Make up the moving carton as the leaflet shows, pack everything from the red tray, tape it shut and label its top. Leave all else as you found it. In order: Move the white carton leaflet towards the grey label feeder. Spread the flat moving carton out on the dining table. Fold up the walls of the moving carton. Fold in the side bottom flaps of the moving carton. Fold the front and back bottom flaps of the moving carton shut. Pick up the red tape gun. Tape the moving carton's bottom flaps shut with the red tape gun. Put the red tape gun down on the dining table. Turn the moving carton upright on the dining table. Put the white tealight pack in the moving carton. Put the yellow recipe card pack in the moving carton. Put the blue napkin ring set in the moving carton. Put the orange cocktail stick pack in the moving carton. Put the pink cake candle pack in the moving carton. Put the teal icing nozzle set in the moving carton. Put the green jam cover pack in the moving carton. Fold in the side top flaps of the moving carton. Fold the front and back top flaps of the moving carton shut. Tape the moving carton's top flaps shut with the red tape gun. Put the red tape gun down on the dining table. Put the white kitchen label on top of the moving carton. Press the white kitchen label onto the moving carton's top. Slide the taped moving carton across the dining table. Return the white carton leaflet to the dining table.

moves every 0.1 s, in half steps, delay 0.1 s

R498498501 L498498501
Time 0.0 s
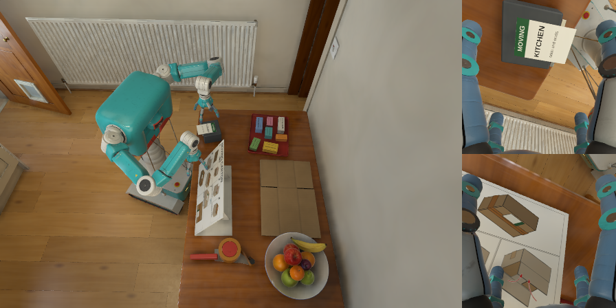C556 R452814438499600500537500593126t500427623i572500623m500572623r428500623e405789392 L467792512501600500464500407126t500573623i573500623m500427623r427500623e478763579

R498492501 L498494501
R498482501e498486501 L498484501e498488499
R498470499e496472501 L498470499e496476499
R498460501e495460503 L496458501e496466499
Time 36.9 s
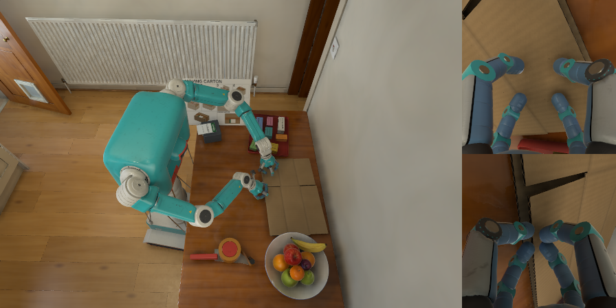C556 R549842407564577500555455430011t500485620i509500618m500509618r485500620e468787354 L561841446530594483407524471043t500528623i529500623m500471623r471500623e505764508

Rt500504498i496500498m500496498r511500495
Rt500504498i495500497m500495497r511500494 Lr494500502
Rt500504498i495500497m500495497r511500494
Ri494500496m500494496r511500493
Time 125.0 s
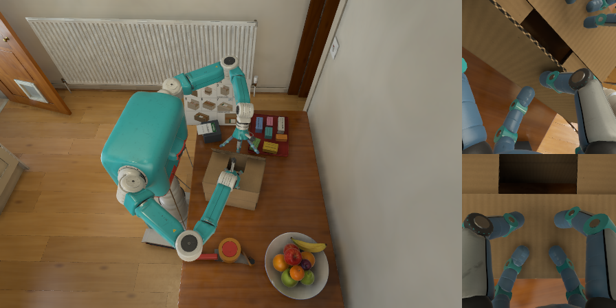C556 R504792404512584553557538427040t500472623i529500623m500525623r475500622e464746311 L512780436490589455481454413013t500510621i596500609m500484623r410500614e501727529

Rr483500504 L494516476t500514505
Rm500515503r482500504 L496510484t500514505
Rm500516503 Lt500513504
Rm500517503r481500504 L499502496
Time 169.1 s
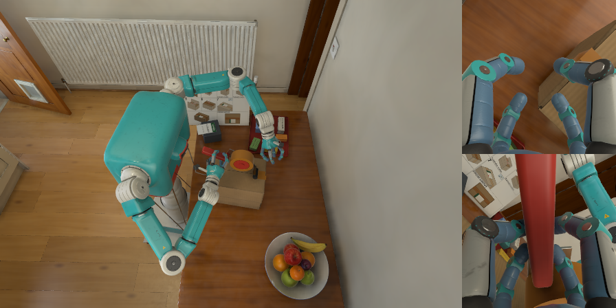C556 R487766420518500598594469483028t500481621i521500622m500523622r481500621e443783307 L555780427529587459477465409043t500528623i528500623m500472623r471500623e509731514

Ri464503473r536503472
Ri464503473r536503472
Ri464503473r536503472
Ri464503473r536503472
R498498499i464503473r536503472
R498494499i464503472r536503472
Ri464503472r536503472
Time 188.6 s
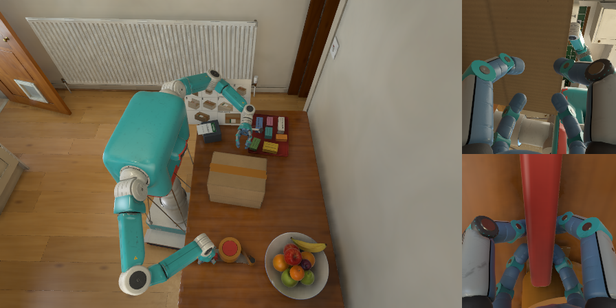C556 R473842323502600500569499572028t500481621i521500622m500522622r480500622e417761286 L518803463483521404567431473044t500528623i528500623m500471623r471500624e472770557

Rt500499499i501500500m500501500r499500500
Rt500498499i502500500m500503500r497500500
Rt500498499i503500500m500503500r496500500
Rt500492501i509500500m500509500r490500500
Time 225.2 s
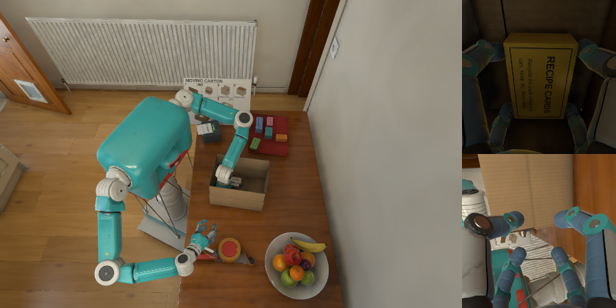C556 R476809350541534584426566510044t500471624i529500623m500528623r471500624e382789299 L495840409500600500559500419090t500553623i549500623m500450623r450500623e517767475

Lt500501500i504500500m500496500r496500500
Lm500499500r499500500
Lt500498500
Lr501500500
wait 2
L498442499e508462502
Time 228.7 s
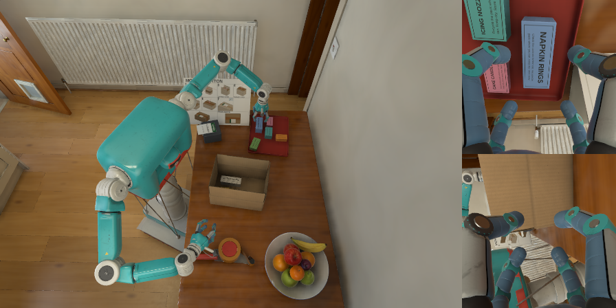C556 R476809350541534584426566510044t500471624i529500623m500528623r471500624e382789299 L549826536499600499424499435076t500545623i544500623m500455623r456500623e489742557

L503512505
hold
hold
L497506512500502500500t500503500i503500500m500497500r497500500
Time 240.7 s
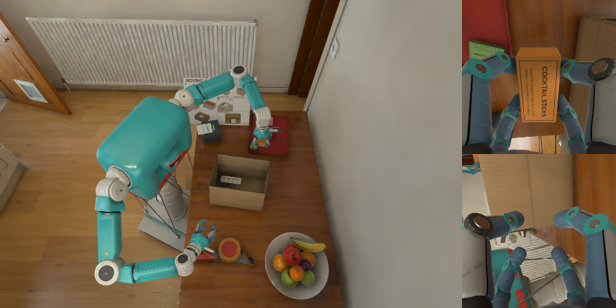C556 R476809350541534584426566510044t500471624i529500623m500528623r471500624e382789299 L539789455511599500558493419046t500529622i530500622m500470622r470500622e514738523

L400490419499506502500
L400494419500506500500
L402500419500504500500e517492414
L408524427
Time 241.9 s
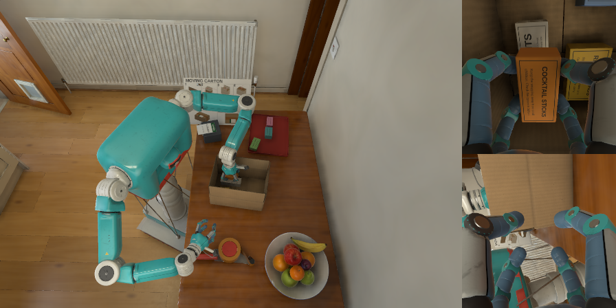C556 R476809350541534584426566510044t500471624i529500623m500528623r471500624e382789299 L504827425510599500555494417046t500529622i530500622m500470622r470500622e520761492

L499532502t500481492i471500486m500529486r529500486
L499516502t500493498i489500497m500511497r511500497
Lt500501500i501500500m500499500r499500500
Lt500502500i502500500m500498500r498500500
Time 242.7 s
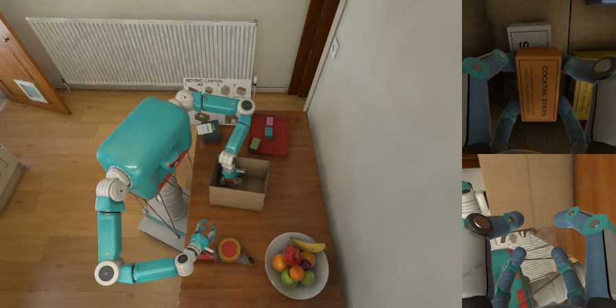C556 R476809350541534584426566510044t500471624i529500623m500528623r471500624e382789299 L504834425511599499555494417055t500534622i535500622m500466623r466500623e520764492

Lt500504500m500496500r496500500
Lt500501501i502500501
hold
hold
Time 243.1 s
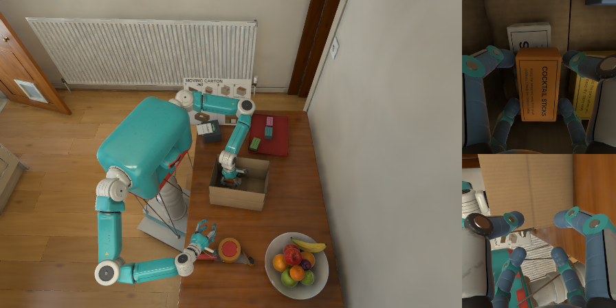C556 R476809350541534584426566510044t500471624i529500623m500528623r471500624e382789299 L504834425511599499555494417065t500539622i539500623m500461623r461500623e520764492

hold
L500440500
L500384500e507428506
L499364502e504414507
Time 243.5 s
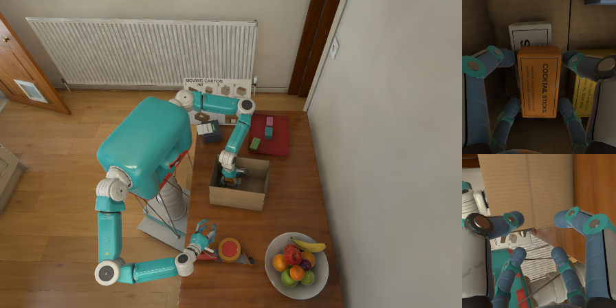C556 R477809350541534584426566510044t500471624i529500623m500528623r471500624e382789299 L504825425511599499555493417064t500539623i539500623m500461623r461500623e520756493

L499366504
L506370510
L516376523t500505500i504500500m500496501r496500501
L543414555500502500500t500508500i507500500m500493501r493500501
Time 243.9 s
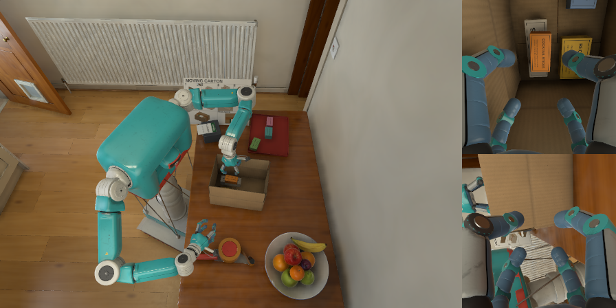C556 R476809350541534584426566510044t500471624i529500623m500528623r471500624e382789299 L505796427511599499555493417065t500539623i539500623m500461623r461500623e520740497

L569458583500508500500r493500500
L581488599501524502500m500496500
L582500603501540504500
L577508604499546502500
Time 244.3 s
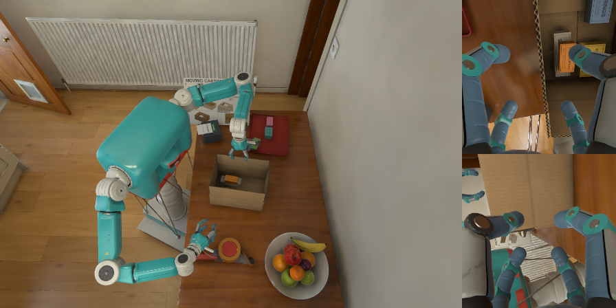C556 R476809350541534584426566510044t500471624i529500623m500528623r471500624e382789299 L520788445509600498544494411078t500546623i546500623m500454624r454500623e515738521

L574516607499548502500e456502592
L568526610501550502500e453498582
L557536611501550502500
L552542614501548502500
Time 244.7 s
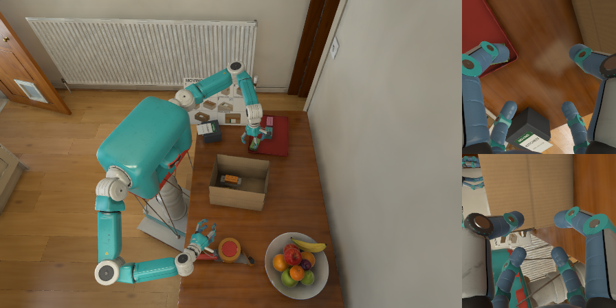C556 R476809350541534584426566510044t500471624i529500623m500528623r471500624e382789299 L534792466506600496514495401079t500546623i546500623m500454624r453500623e507738536

L550542615502548501500
L550542615502550501500
L550542613502550501500
L550544613502550501500
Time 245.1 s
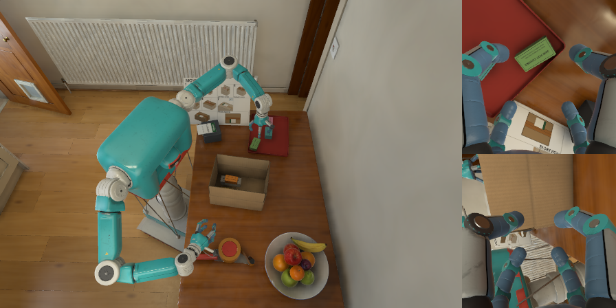C556 R476809350541534584426566510044t500471624i529500623m500528623r471500624e382789299 L545802491503600496478497402079t500546623i546500623m500454624r453500623e498739548

L548544613502548501500
L548542613502548499500
L550542613502550499500e502512501
L550546615504550499500
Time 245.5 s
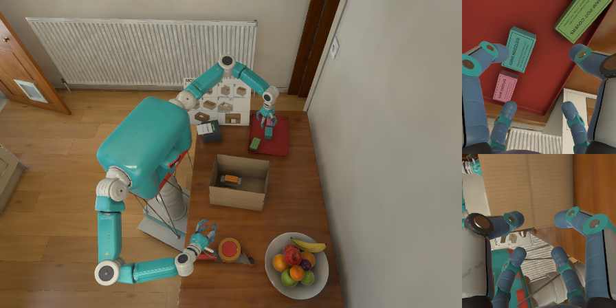C556 R476809350541534584426566510044t500471624i529500623m500528623r471500624e382789299 L557813519500600497441498419079t500546623i546500623m500454624r453500623e495742552

L548550606504546499500
L534566580502530499500
L520572547501514498500
L508548523
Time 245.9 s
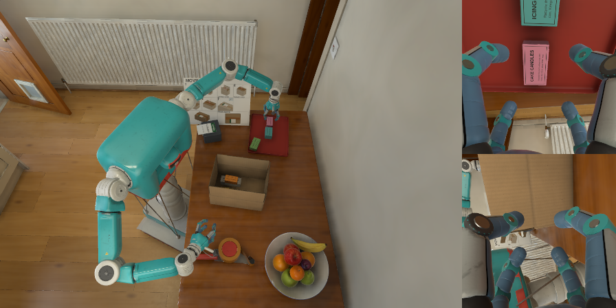C556 R476809350541534584426566510044t500471624i529500623m500528623r471500624e382789299 L566826539499600499421499438079t500546623i546500623m500454624r453500623e499751549

hold
hold
hold
L498518501
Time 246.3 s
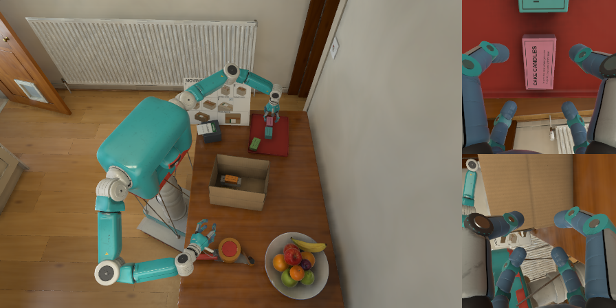C556 R476809350541534584426566510044t500471624i529500623m500528623r471500624e382789299 L567830541500600500421500439079t500546623i546500623m500454624r453500623e499753548

L497540503
L497546503
L499542502t500496500i496500500m500504500r504500500
L498534499t500488500i488500500m500512500r512500500
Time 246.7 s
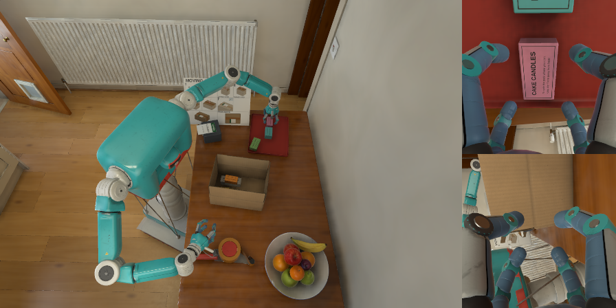C556 R476809350541534584426566510044t500471624i529500623m500528623r471500624e382789299 L567839542500600500421500439079t500546623i546500623m500454624r453500623e501758547

L498526499t500488500i488500500r512500500
L498512501t500489500i489500500m500511500r512500500
Lt500491498i486500497m500514497r513500498
Lt500479492i469500487m500531487r530500488
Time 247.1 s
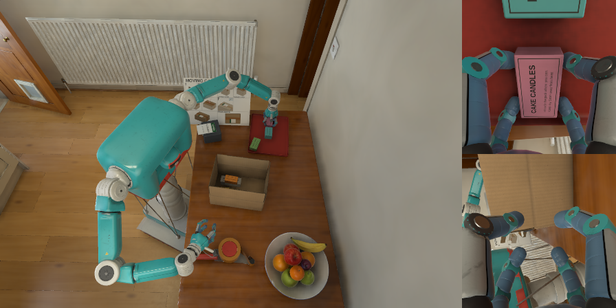C556 R476809350541534584426566510044t500471624i529500623m500528623r471500624e382789299 L567843542500600500421500439057t500535624i536500624m500464624r465500623e501760546

Lt500468483i456500473m500544473r543500474
L500498500t500471486i460500477m500540477r539500478
Lt500475488i464500481m500536481r535500482
L500488500t500477490i465500483m500534483r533500484
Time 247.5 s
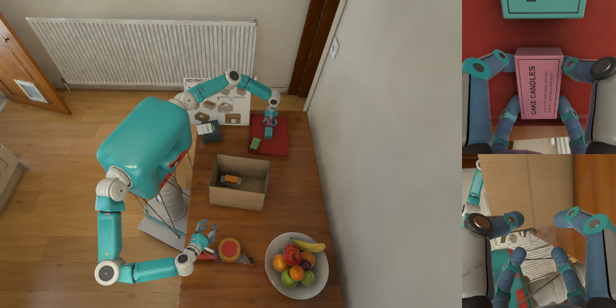C556 R476809350541534584426566510044t500471624i529500623m500528623r471500624e382789299 L567844542500600500421500439051t500532622i533500622m500467622r468500622e501760546

L499442498i466500483
L494396490m500534484
L481386464i466500484
L469404431r532500485
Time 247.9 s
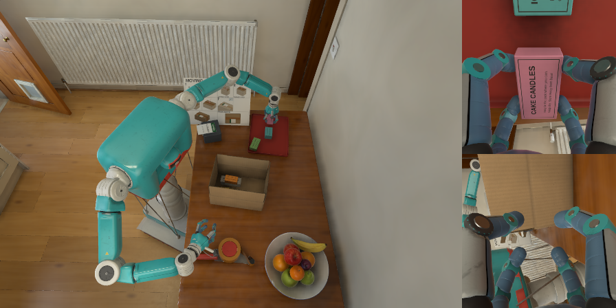C556 R476809350541534584426566510044t500471624i529500623m500528623r471500624e382789299 L566829540500600500421500439052t500532622i533500622m500467622r468500622e498750550

L460426410
L453442398
L450446393
L452446394499500502500
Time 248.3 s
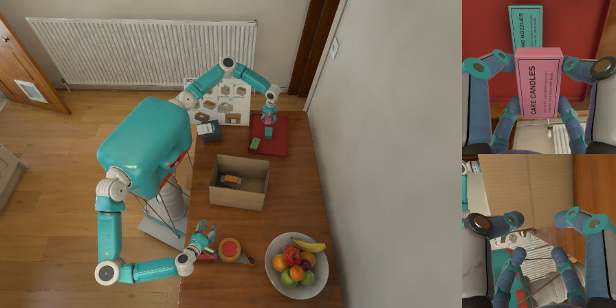C556 R476809350541534584426566510044t500471624i529500623m500528623r471500624e382789299 L557814519501600500421500439052t500532622i533500622m500467622r468500622e495742552

L452448394
L452448394e521488477
L452448394500502500500e527488470
L450446393
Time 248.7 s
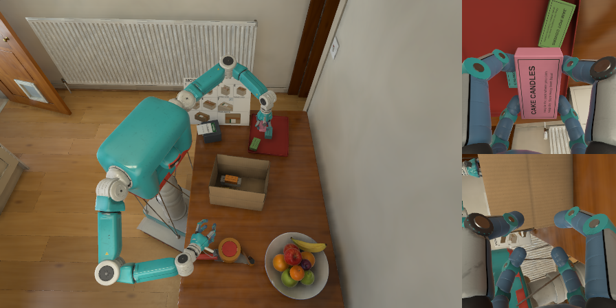C556 R476809350541534584426566510044t500471624i529500623m500528623r471500624e382789299 L548805498500600500421500439052t500532622i533500622m500467622r468500622e497740549

L452448394
L454448394499500502500
L457450393
L462454388
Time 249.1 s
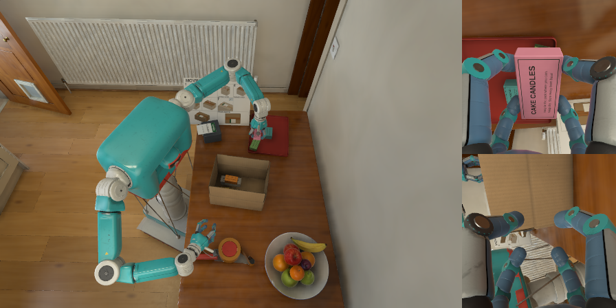C556 R476809350541534584426566510044t500471624i529500623m500528623r471500624e382789299 L537792472500600500420500439052t500532622i533500622m500467622r468500622e508739535

L478464382
L496476377e547500386
L511486375e539500380
L519496377500502500500e528500375
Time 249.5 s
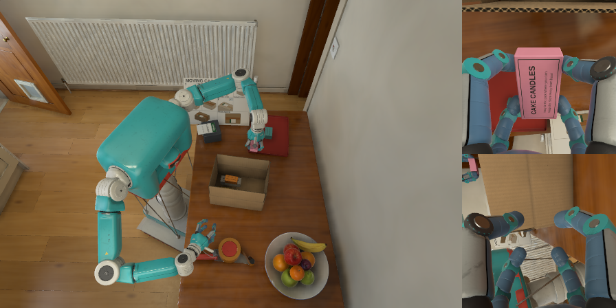C556 R476809350541534584426566510044t500471624i529500623m500528623r471500624e382789299 L533786449500600500421499439052t500532622i533500622m500467622r468500622e516740518

L521518384e517514382
L520542398
L513580437
L504612476
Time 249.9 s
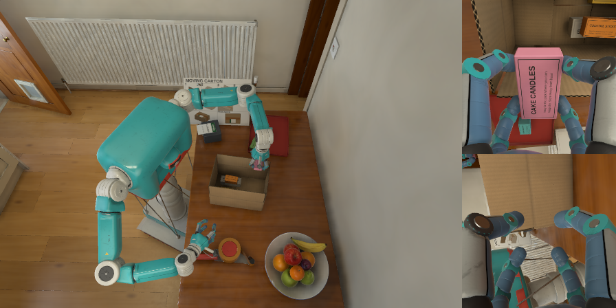C556 R476809349541534584426566510044t500471624i529500623m500528623r471500624e382789299 L538792421499600500420499440052t500532622i533500622m500467622r468500622e520745490

L501624496
L498626499t500478491m501533484
L498624501
L498618501
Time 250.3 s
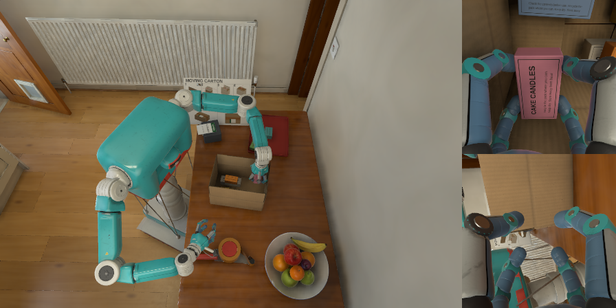C556 R476809350541534584426566510044t500471624i529500623m500528623r471500624e382789299 L538820419499600500420500440052t500532622i533500622m500467622r468500622e520760488

L499594502
L499568502498498499500
L498548501
L498532501t500482494i473500490m501526490r526500490
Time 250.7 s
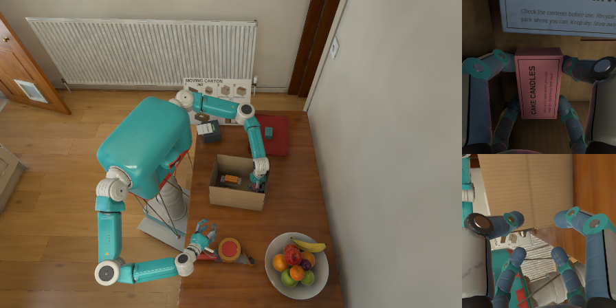C556 R476809350541534584426566510044t500471624i529500623m500528623r471500624e382789299 L539840420499600500420499440052t500532622i533500622m500467622r468500622e518769487

L500514500501500498500t500494499i490500498m500510498r509500498
Lt500501500i501500500m500499500r499500500
Lt500502500i502500500m500498500r498500500
Lt500502500i502500500m500498500r498500500
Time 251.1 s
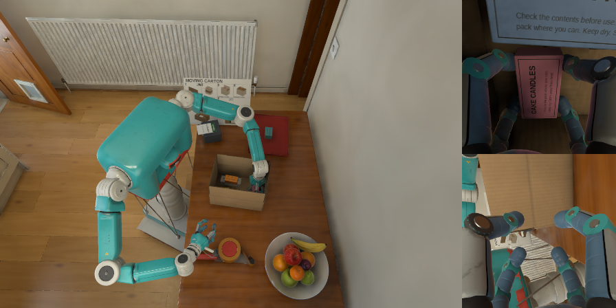C556 R476809350541534584426566510044t500471624i529500623m500528623r471500624e382789299 L539843420500600500420500440056t500534623i535500623m500465623r465500623e518770486

Lt500503500i503500500m500497500r497500500
Lt500506500i506500500m500494500r494500500
Lt500507500i506500500m500493500r494500500
Lt500504500i506500500m500496500
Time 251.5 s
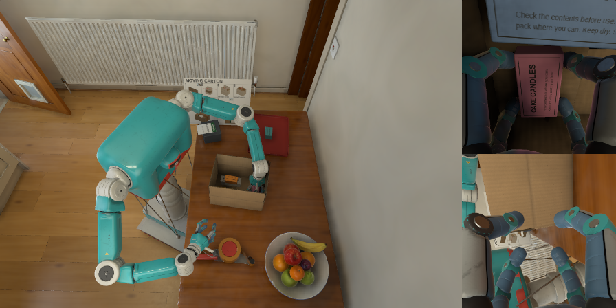C556 R476809350541534584426566510044t500471624i529500623m500528623r471500624e382789299 L539843420500600500420500440065t500539623i538500623m500461623r461500623e518770486

Li506500500r498500500
hold
hold
L500442500
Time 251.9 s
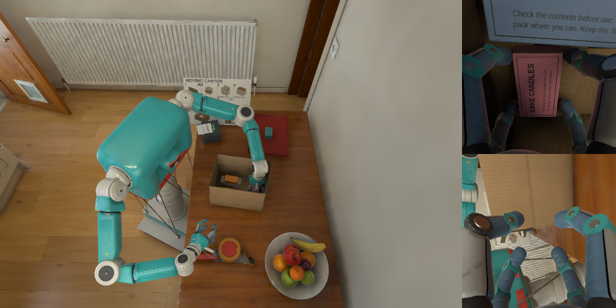C556 R476809350541534584426566510044t500471624i529500623m500528623r471500624e382789299 L539843420500600500420500440071t500542623i543500623m500458623r458500623e518770486

L500386500
L500362500i501500500
L498362501i499500500
L498366501i498500500
